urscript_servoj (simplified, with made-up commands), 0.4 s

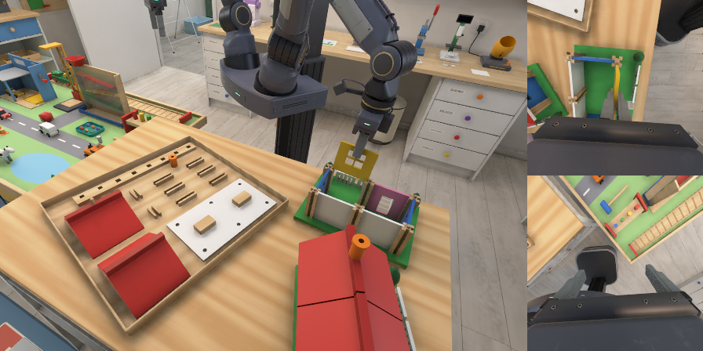R joints -9 6 -4 111 -21 67 14, 373 -242 1049, 0 0 -100, 0 -100 0, 110. L joints 40 22 -56 92 24 58 -161, 116 633 945, 3 -4 -100, -86 -51 0, 5. Torso joints 527. Base. Camera 620 1011 1345, -40 -65 -65, -87 49 4
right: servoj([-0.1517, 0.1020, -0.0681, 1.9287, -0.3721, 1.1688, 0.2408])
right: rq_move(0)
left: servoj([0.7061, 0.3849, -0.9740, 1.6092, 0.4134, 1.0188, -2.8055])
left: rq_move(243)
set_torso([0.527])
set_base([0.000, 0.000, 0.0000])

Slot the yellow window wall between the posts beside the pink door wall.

right: servoj([-0.1520, 0.1018, -0.0679, 1.9282, -0.3721, 1.1697, 0.2411])
left: servoj([0.6465, 0.3806, -1.0134, 1.6581, 0.4102, 0.9442, -2.7961])
left: rq_move(255)
set_base([0.000, 0.000, -0.0002])
